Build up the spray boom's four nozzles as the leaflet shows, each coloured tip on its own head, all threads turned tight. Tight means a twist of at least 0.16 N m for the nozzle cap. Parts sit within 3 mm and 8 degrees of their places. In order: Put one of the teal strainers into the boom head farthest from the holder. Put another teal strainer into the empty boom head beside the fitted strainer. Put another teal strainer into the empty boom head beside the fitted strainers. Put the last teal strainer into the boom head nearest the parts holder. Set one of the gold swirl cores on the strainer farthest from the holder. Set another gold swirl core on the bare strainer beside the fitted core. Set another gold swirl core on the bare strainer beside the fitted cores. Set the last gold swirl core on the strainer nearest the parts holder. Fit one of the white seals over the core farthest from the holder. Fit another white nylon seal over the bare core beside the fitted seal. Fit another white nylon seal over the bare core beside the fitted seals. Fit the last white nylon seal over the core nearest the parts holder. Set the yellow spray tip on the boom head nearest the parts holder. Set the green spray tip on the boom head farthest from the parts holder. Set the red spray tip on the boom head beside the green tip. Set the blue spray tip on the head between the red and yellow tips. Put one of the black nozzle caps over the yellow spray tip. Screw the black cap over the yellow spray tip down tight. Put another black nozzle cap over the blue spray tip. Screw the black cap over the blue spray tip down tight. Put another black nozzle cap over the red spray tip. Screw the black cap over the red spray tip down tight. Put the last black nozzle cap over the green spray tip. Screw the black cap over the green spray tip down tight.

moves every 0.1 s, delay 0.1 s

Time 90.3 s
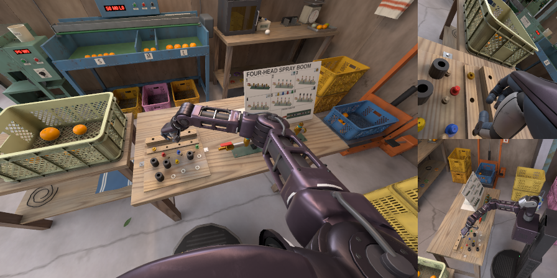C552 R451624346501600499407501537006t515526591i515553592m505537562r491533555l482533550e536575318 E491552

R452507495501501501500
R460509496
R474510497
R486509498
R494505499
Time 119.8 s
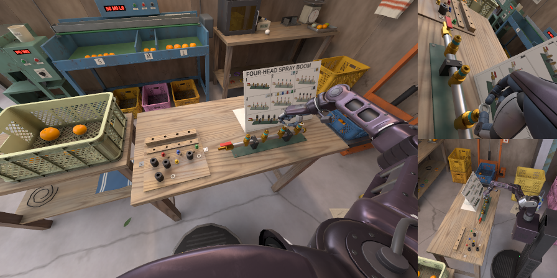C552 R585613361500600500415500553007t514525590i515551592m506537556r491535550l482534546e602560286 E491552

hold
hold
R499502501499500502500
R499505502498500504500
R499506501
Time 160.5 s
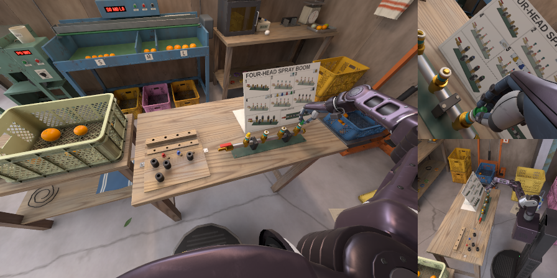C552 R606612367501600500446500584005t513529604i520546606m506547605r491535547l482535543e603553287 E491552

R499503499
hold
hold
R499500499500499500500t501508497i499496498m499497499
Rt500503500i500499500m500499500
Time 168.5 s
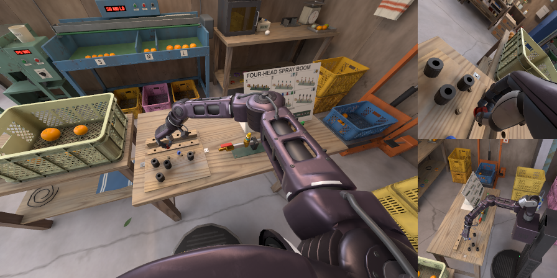C552 R456621340500600500401500484006t512529604i520547605m505548605r492533550l482534545e535559321 E491552

R555487507500509499500t501510497i499495498m500495498r500501498l500501498e552484495
R555488507499509499500e550487491
R556489508499508500500r500501499e550489487
R555488508500508500500r500501499
R555488507500509499500
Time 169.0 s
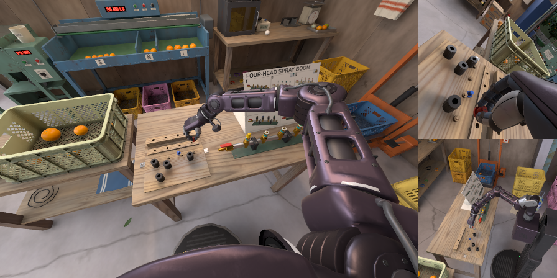C552 R485614344499600500400499500005t512530604i520547605m505548605r492535548l482535543e562551318 E491552

R554487508500509499500
R555488508500509499500t501508498i499496499m500496498r500501499
R555488508500508500500t501507498m500497498e535495476
R555489508499508500500t501506498r500501500
R555489508499509500500r500500501
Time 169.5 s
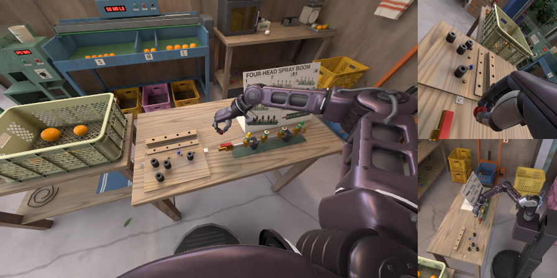C552 R515608349500600500401500516005t512530604i520547605m506548605r492536547l482535543e584548307 E491552

R555491508500509499500
R556494508500509499500
R555497508500509499500t501508498e519500477
R556499508500509499500e516499480
R556500509500509500500
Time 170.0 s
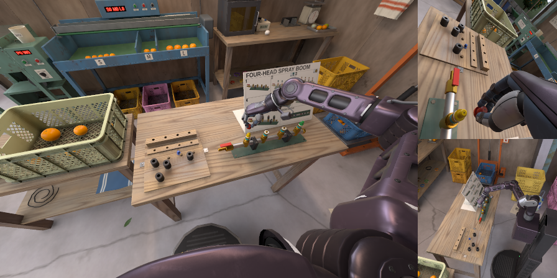C552 R544605354500600500405500532006t512529604i520547605m505548604r492536548l482535543e598549293 E491552

R556501509500509500500
R556502508500509499500
R555503508500509499500
R550505507500508499500
R542506506500507500500
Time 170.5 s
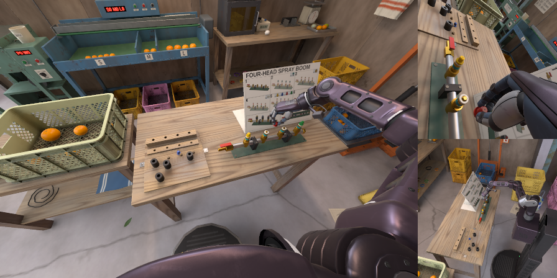C552 R576606359500600500412500548005t512530604i520547605m506548605r492536548l482535543e603551286 E491552

R529508504500505500500
R516509503500503499500
R505506501
hold
hold
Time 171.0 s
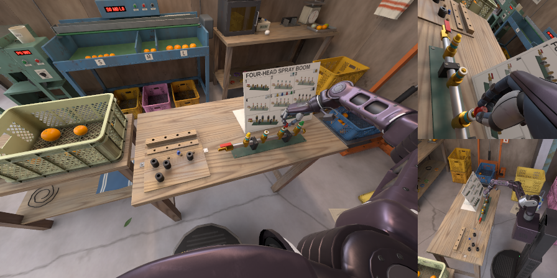C552 R585610361500600499415500553005t512530604i520547605m506548605r492536548l482535543e603553286 E491552

R499499499
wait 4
R498499499
hold
hold
hold
R499501500500500501500
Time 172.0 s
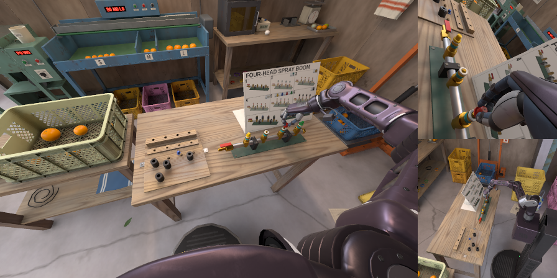C552 R585610361500600499415500553005t512530604i520547605m506548605r492536548l482535543e603553286 E491552

R499504500499500502500
R499506499
R499506499
R500505499
R499503499e499497503
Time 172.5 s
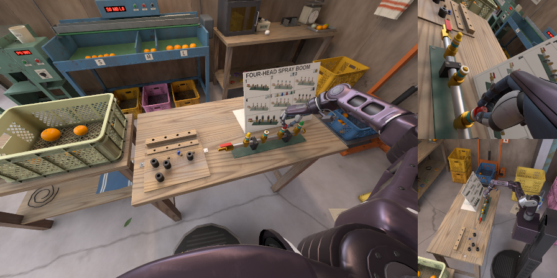C552 R585612361498600498415499552005t512530604i520547605m506548605r492536548l482535543e602554287 E491552

R499501499e499496503
Rt501507498m500498500e500499500
hold
hold
Ri499495498m499496498
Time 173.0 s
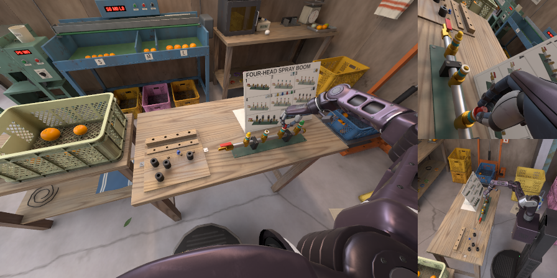C552 R585612361498600499415499552006t512530604i520547605m506548605r492536548l482535543e602552288 E491552

hold
hold
hold
Ri499496499m500498499
Rt500503499i500498499m500499499
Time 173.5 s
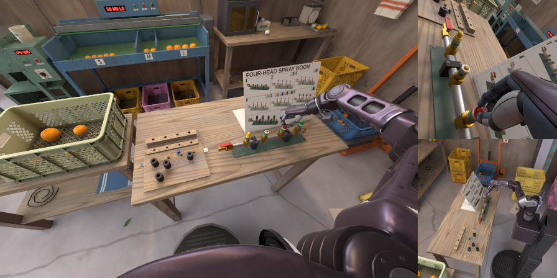C552 R585612361498600499415499553005t512529604i520547605m505548605r492536548l482535543e602552287 E491552

R499500500500499500500t500499500i500501500m500501500
Rt500497500i500503500m500503500
Rt500495500i500505500m500505500
R499498499500499499500t500493500i500509500m500508500r500500501l500500502
R499492499t501495500i500507500r500500503l500499503
